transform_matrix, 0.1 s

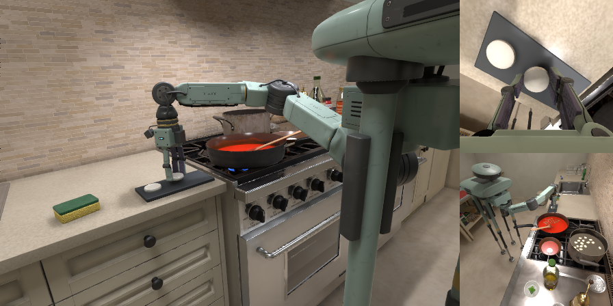R 578 432 956, 0 0 -100, 83 -56 0, 47. Base. Camera -206 433 1224, 94 -22 -27, -25 -97 -6
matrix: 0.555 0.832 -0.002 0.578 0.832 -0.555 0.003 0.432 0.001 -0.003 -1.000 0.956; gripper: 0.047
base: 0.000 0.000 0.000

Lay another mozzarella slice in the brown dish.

matrix: 0.555 0.832 0.018 0.589 0.831 -0.555 0.019 0.413 0.026 0.005 -1.000 0.992; gripper: 0.045
